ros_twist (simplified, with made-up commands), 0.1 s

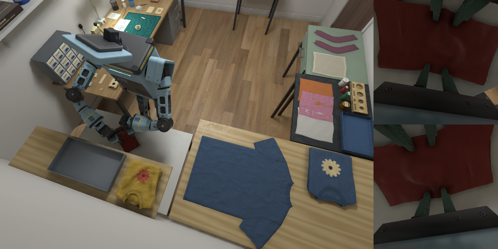R 430 -15 14, -7 6 -100, 59 81 0, 27. L 338 48 15, 7 -6 -100, -59 -80 1, 29. Base. Camera 686 805 1382, -39 -24 -89, -41 91 -7

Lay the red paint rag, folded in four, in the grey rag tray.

right_twist: {linear: {x: 0.002, y: 0.003, z: -0.002}, angular: {x: 0.00, y: 0.00, z: 0.00}}
right_gripper: {position: 0.023}
left_twist: {linear: {x: 0.003, y: 0.003, z: -0.002}, angular: {x: 0.03, y: -0.04, z: 0.01}}
left_gripper: {position: 0.023}
cmd_vel: {linear: {x: 0.000, y: 0.000}, angular: {z: 0.00}}
